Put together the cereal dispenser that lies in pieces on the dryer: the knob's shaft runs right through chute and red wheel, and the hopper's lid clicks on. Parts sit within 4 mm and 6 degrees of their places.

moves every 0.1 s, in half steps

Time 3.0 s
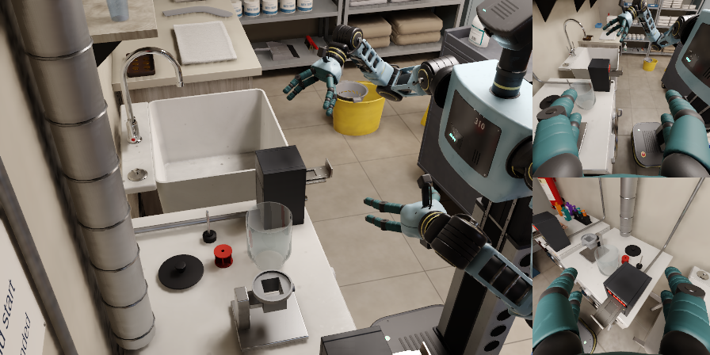C538 R530691570447554435421497561112t519434631i519566631m481566631r481434631e605715636 L569682450481541589597497522112t519566631i519434631m481434631r481566631e638709407

R502502500 L502502500
B502497498
B509489493
B518478486
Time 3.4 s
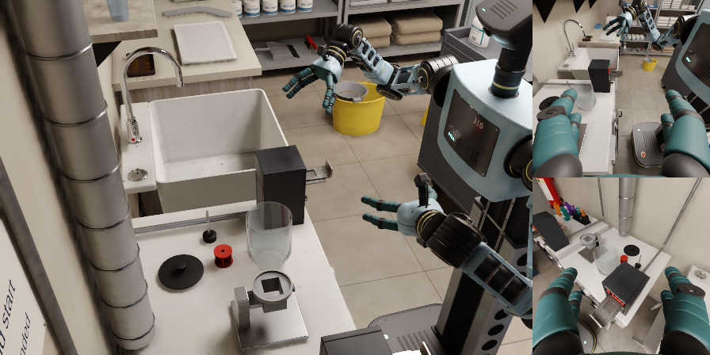C538 R530690573446554436422496562112t519434631i519566631m481566631r481434631e605715637 L567682452482540590598497521112t519566631i519434631m481434631r481566631e635709408

B526467479
B532458473
B537452469
B539449467
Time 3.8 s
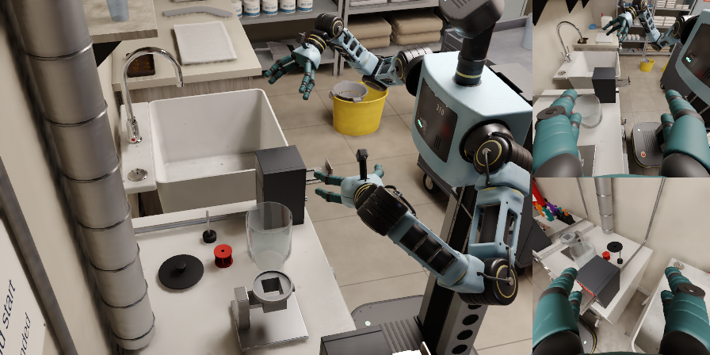C538 R515691597441554440427497568112t519434631i519566631m481566631r481434631e596715653 L542682474489541591599497513112t519566631i519434631m481434631r481566631e610709422

B538449467
B536452469
B532458473
B527466478
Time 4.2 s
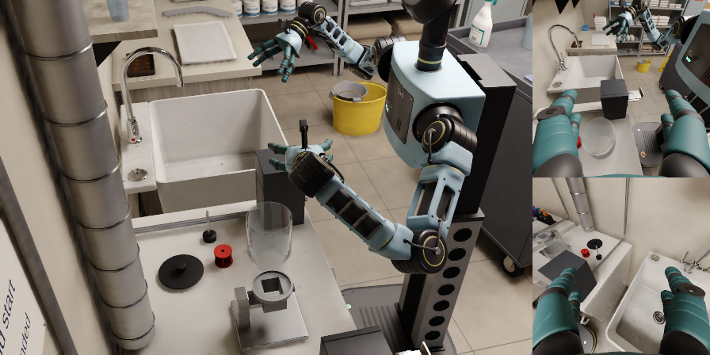C538 R502691624437554445433497574112t519434631i519566631m481566631r481434631e588715673 L519682499497541591600496504112t519566631i519434631m481434631r481566631e582709442

B519476484
B510487492
hold
hold
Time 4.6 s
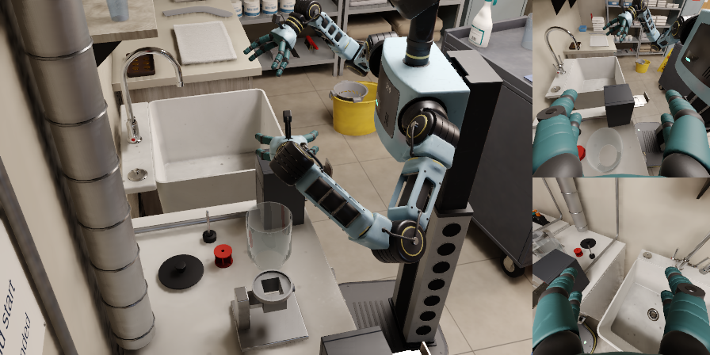C538 R499691631436554446435497576112t519434631i519566631m481566631r481434631e586715680 L514682505499541591600497502112t519566631i519434631m481434631r481566631e572709449

hold
hold
hold
hold
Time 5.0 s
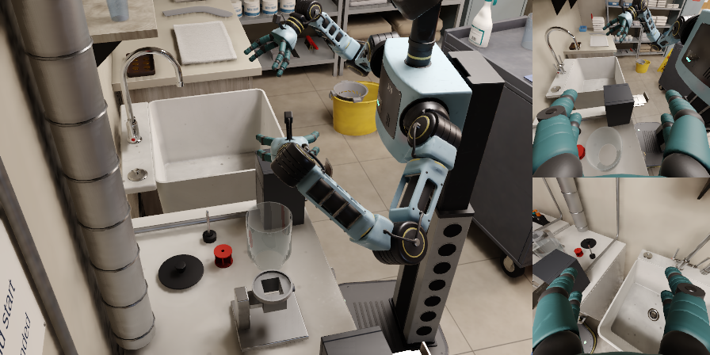C538 R499691631436554446435497576112t519434631i519566631m481566631r481434631e586715680 L514682505499541591600497502112t519566631i519434631m481434631r481566631e573709449

hold
hold
hold
hold
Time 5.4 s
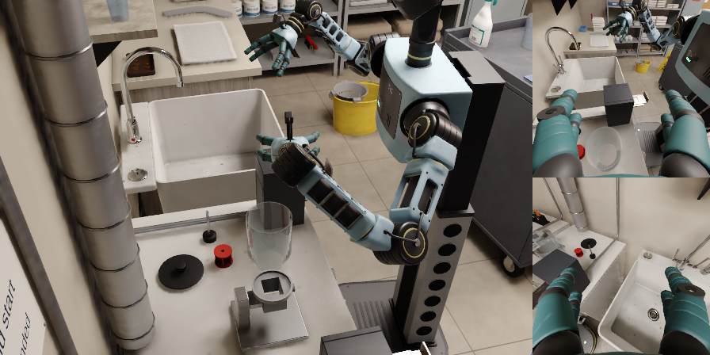C538 R500691630435554446435497576112t519434631i519566631m481566631r481434631e586715680 L514682505499541591600497502112t519566631i519434631m481434631r481566631e572709449

L504494506511498491500t500493500i500507500m500507500r500493500
L507484511524498480500t500488500i500512500m500512500r500488500
L509468515543494463500t500488500i500512500m500512500r500488500
L507454517556492450500t500489500i500511500m500511500r500489500
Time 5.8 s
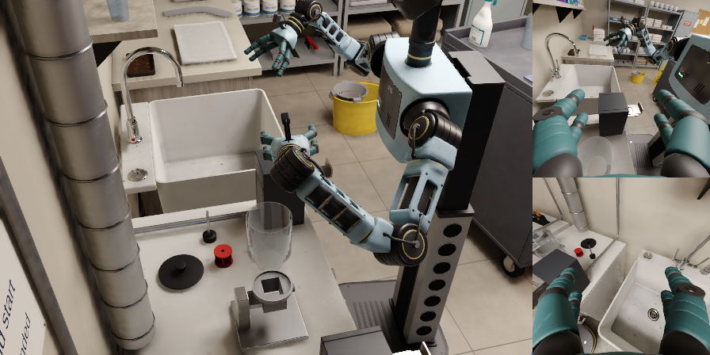C538 R500691630436554446435497576112t519434631i519566631m481566631r481434631e586715680 L515678506501527596599484503092t519554631i519445631m481445631r481555631e573711450

L497444514565490441500t500489500i500511500m500511500r500489500
L487438507567490437500t500489500i500511500m500511500r500489500
L476436496567488433500t500489500i500511500m500511500r500489500
L465436487567488431500t500489500i500511500m500511500r500489500
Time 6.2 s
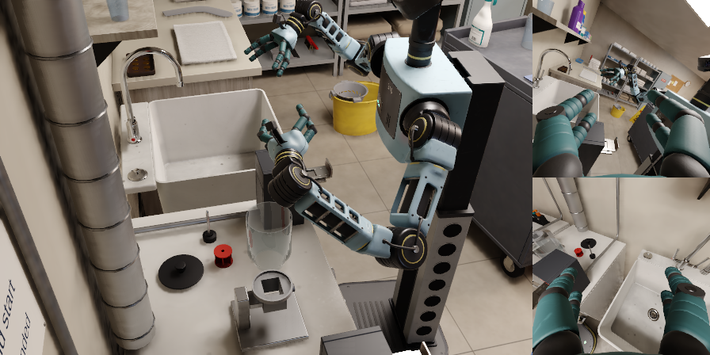C538 R500691630436554446435497576112t519434631i519566631m481566631r481434631e586715680 L512668508498491600587450497066t519540631i519458631m481458631r481542631e575717453

L454440476567488431500t500489500i500511500m500511500r500489500
L444444468567490431500t500488500i500511500m500511500r500489500
L437452459565492431500t500488500i500512500m500512500r500488500
L429460454566492429500t500487500i500512500m500512500r500488500
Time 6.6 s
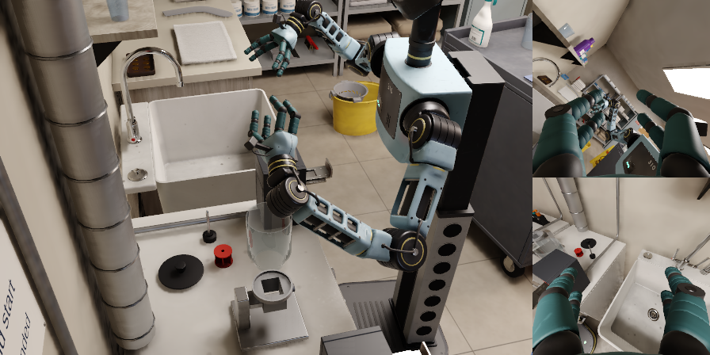C538 R500691630435554446435497576112t519434631i519566631m481566631r481434631e586715680 L503658502483459590562425477039t519526632i519470632m481470632r481530632e576721456

L424470448566492429500t500488500i500513500m500513500r500487500
L418480442568492429500t500494500i500512500m500512500r500488500
L415492437567494431500t500496499i500506499m500506499r500494499
L411504433567494431500t500497499
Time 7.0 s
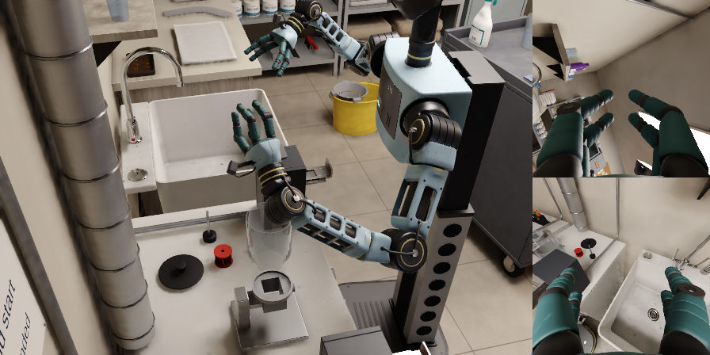C538 R500691630435554446435497576112t519434631i519566631m481566631r481434631e586715680 L489654493460441570532420450018t519517631i519482631m481482631r481518631e577724458

L409518431567496431500t500493498i500508497m500508497r500492497
L409530431567496431500t500500501i500501500m500501500r500499500
L411542431567496431500t500495498i500510497m500510497r500490497
L413554431569496431500t500503501i500499501m500499501r500501501
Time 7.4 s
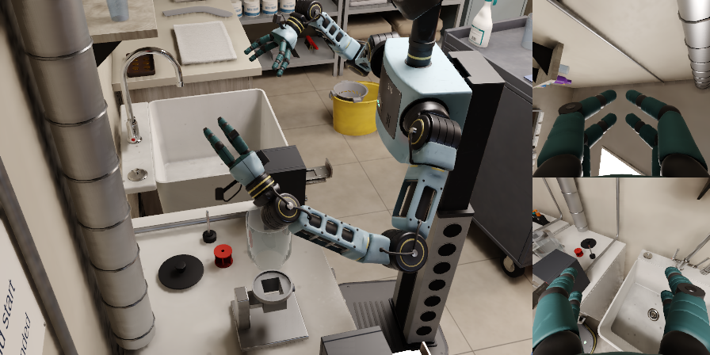C538 R500691630435554446435497576112t519434631i519566631m481566631r481434631e586715680 L473658481436439546504437422008t519512630i519488629m481488629r481512629e578724458

L415566431569496431500
L419578436571496433500
L422590440571496433500
L428600444571494435500
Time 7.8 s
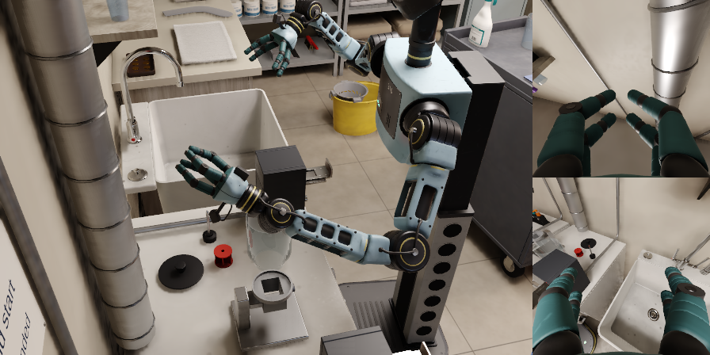C538 R500691630435554446435497576112t519434631i519566631m481566631r481434631e586715680 L459671470415453523488474404014t519516631i519485631m481485631r481515631e578723456

L436608449571494435500
L441614455571492435500
L451622462573492435500
L458628469573490435500
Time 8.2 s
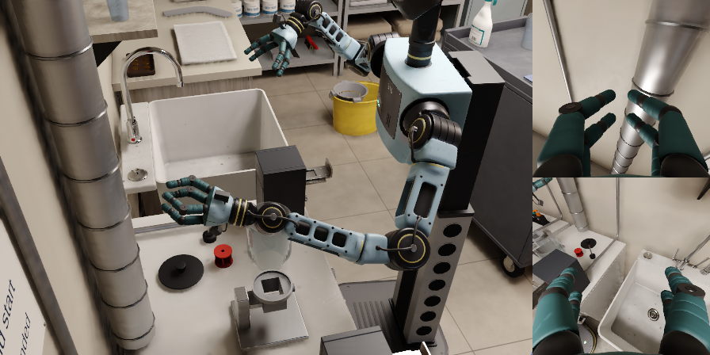C538 R500691630435554446435497576112t519434631i519566631m481566631r481434631e586715680 L449690463402480506490518402015t519516631i519485631m481485631r481515631e577718453

L468634475573490435500e485472485
L475634484571488437500e481474490
L485636493571488437500e478480496
L492636501569486437500
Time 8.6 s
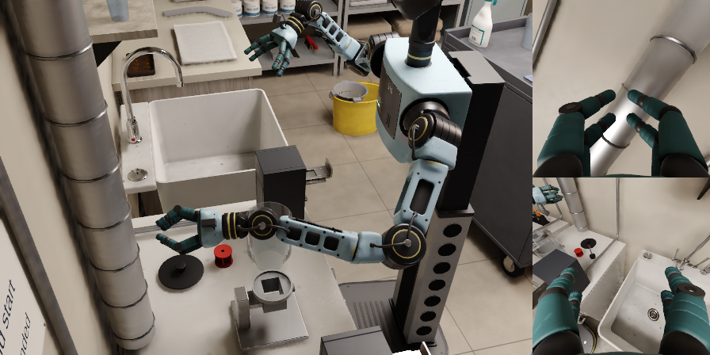C538 R500691630435554446435497576112t519434631i519566631m481566631r481434631e586715680 L444712460401514499509556418015t519516631i519485631m481485631r481515631e575715452

L501634508569484435500
L511632515569482435500
L520626524567482435500
L528622530565480435500
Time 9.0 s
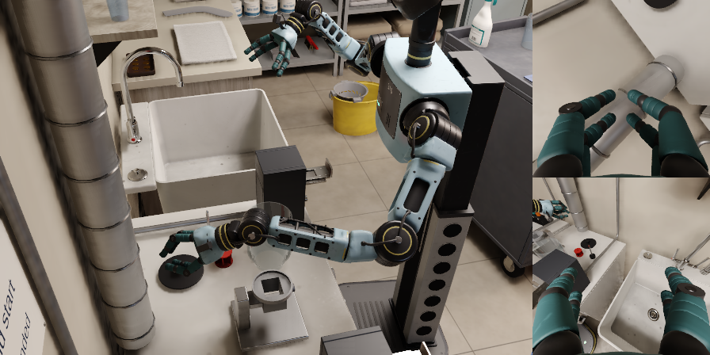C538 R500691630435554446435497576112t519434631i519566631m481566631r481434631e586715680 L446735462413549502540574446015t519516631i519485631m481485631r481515631e570714453

L535614539563478433500
L543606541561476430500
L551596546560476428500
L556586548558476428500
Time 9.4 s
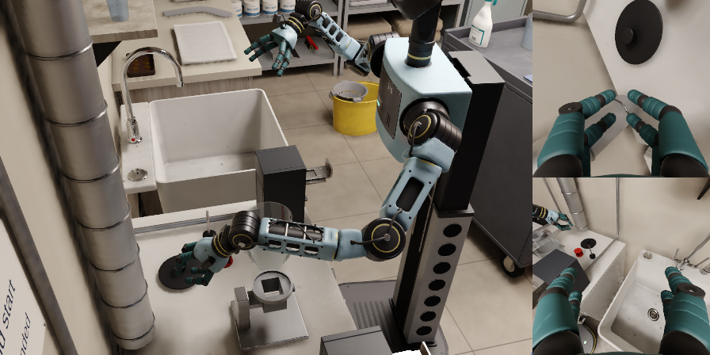C538 R500691630435554446435497576112t519434631i519566631m481566631r481434631e586715680 L453753469436576514573565479015t519516631i519485631m481485631r481515631e565715458

L562574553554476426500
L568564553552476424500
L572550552546476421500
L572538550542476423500
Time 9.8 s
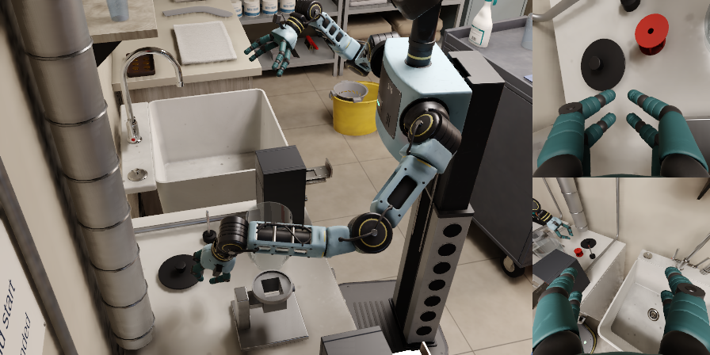C538 R500691630435554446435497576112t519434631i519566631m481566631r481434631e586715680 L465763478469590532595530506015t519516631i519485631m481485631r481515631e559715463

L563524543533480432500
L552516532526486448500
L533508519517492467500
hold
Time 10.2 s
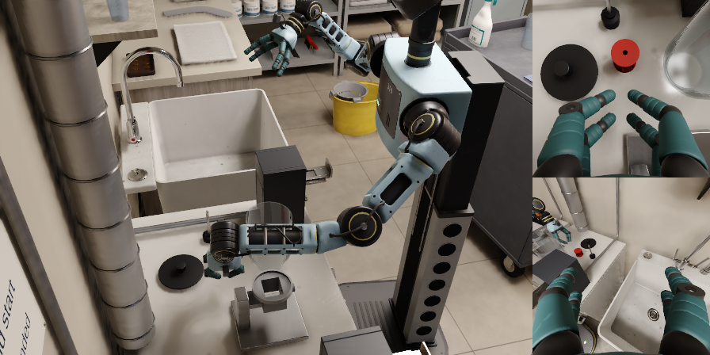C538 R499691630435554446435497576112t519434631i519566631m481566631r481434631e586715680 L473766483492590543599501516015t519516631i519485631m481485631r481515631e554714467

hold
hold
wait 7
L504502498
hold
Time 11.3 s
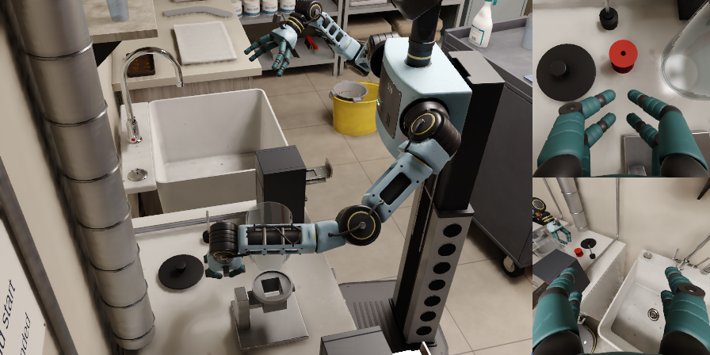C538 R500691630436554446435497576112t519434631i519566631m481566631r481434631e586715680 L473766484493590543599500516015t519516631i519485631m481485631r481515631e553714468

hold
L502502500
hold
hold
L499516514
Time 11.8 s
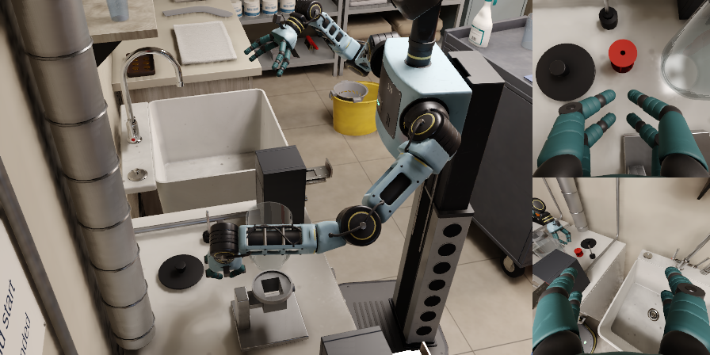C538 R500691630436554446435497576112t519434631i519566631m481566631r481434631e586715680 L473766484493590543599500516015t519516631i519485631m481485631r481515631e553714468

L496530528500502500500
L493546544
L490552551
L490552549498502500500
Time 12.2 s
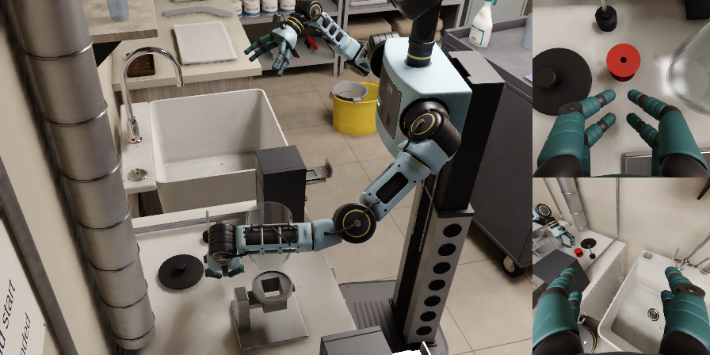C538 R499691630435554446435497576112t519434631i519566631m481566631r481434631e586715680 L472773490494590544599499515015t519516631i519485631m481485631r481515631e551715472

L493546544
L495536536500502502500
L498528528
L499518518
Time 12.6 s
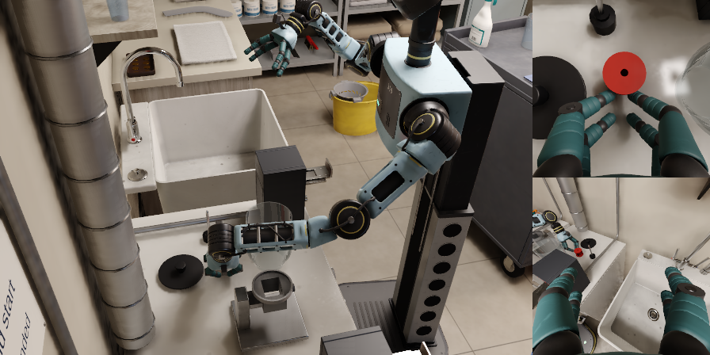C538 R500691631435554446435497576112t519434631i519566631m481566631r481434631e586715680 L471779496494590543599500514015t519516631i519485631m481485631r481515631e550717476

hold
hold
hold
L502504500t500495500i500504500m500504500r500496500
L502504502
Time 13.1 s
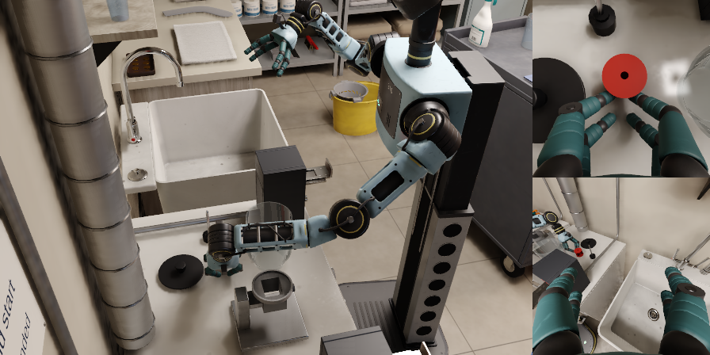C538 R500691630435554446435497576112t519434631i519566631m481566631r481434631e586715680 L471779497494590543599500514013t519515631i519485631m481485631r481515631e549717477

Lt500494500i500504500m500504500
Lt500494499i500504500m500504500r500496500
Lt500494499i500504500m500504500r500496500
Lt500495500i500505500m500504500r500496500
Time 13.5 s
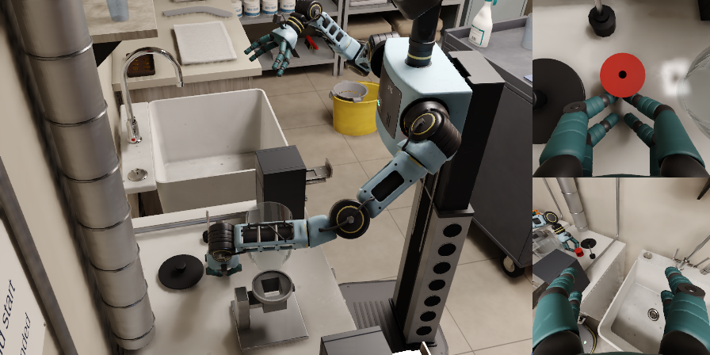C538 R500691631435554446435497576112t519434631i519566631m481566631r481434631e586715680 L471779497494590543599500514001t519507631i519490631m481490631r481511631e549717477

Li500505500m500504500r500496500
Lt500501500i500499500m500504500r500496500
Li500499499m500504500r500496500
Lt500497499i500504499m500501500r500499500
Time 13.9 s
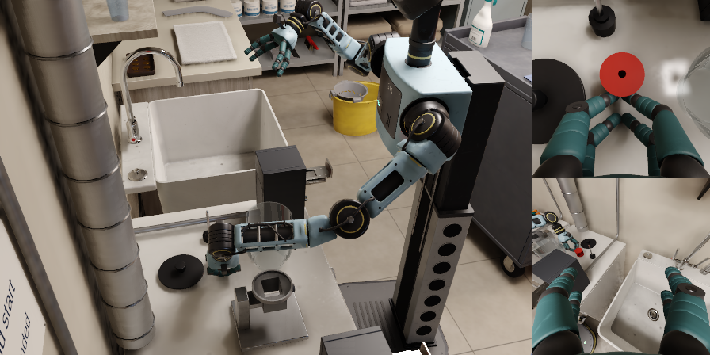C538 R500691631435554446435497576112t519434631i519566631m481566631r481434631e586715680 L471779497494590543599500514001t519507631i519490632m481493631r481508631e549717477

L502494500t500489495i500516493m500511494r500489494
L502480500t500482491i500526486m500522486r500478486
L502468498t500482490i500528484m500524485r500476485
L502466498t500488494i500519490m500515492r500485492
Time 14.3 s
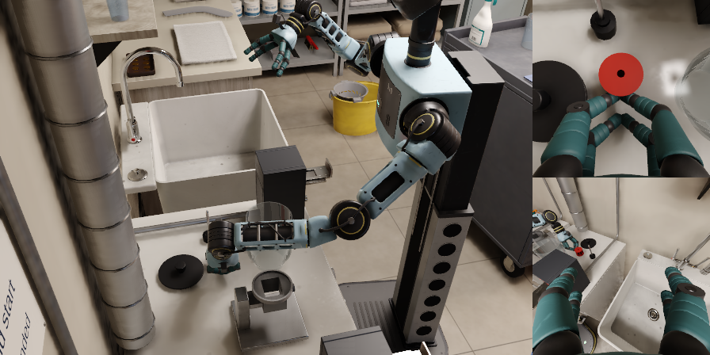C538 R499691630436554446435497576112t519434631i519566631m481566631r481434631e586715680 L471777497494590543599500514000t519505630i519493631m481495630r481505630e550717476

L504474498t500491496i500515493m500511495r500489495
hold
L502496500m500512494
hold
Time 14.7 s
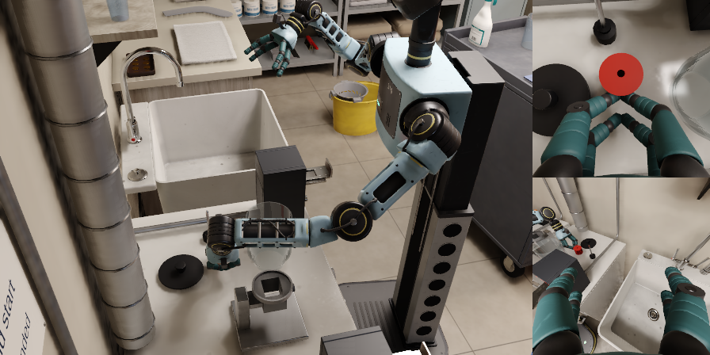C538 R499691630436554446435497576112t519434631i519566631m481566631r481434631e586715680 L471773497494590543599500514000t519505631i519492631m481495630r481506630e551717475

hold
L499484490501506512500
L498462480500512526500
L499432462498520548500e561510432
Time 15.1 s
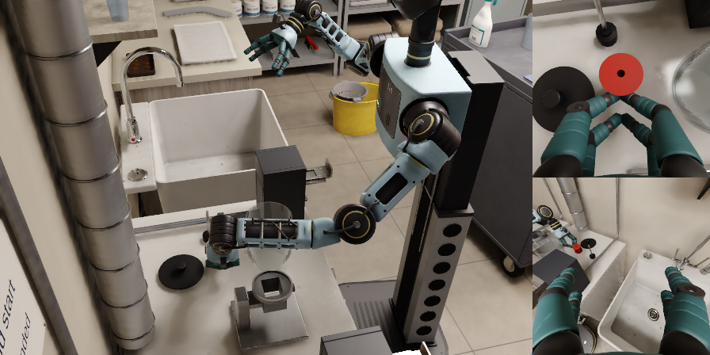C538 R499691631436554446435497576112t519434631i519566631m481566631r481434631e586715680 L470770495488589544599508511000t519505631i519492631m481495630r481506630e552717473

L502410450497524566500t500488494i500519490m500515492r500485492
L510396443492528580500t500486493i500522488m500518490r500482490
L519392441486530583500t500484492i500524486m500521488r500480488
L529392440477528585500t500483490i500527483m500523485r500477486
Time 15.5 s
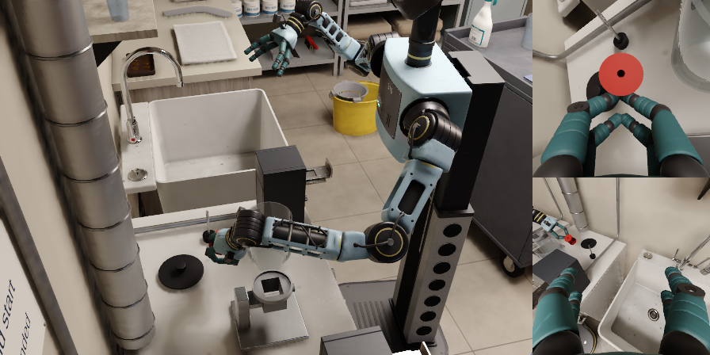C538 R500691630436554446435497576112t519434631i519566631m481566631r481434631e586715680 L471753486458580543587549494000t519504631i519492631m481495630r481506630e567719459

L535392440472526582500t500481489i500530481m500525483r500475484
L545394439464526579500t500481488i500531479m500526482r500473482
L551398440456526577500
L561404440446526572500
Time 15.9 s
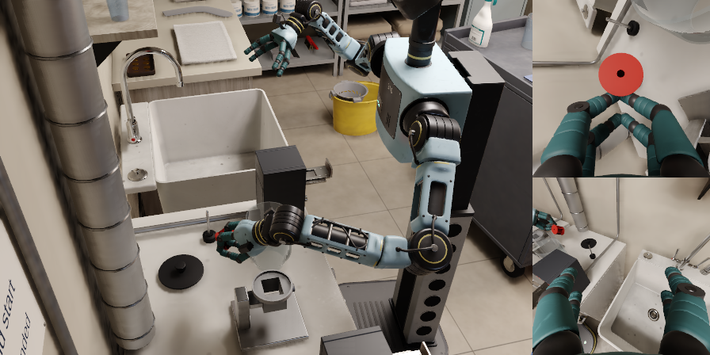C538 R500691630436554446435497576112t519434631i519566631m481566631r481434631e586715680 L477736476431563536556577470000t519504630i519493631m481496630r481505630e587715447

L565410443439524566500e619448461
L570420445431524557500e614468483
L572432447426522550500
L574450446419518540500
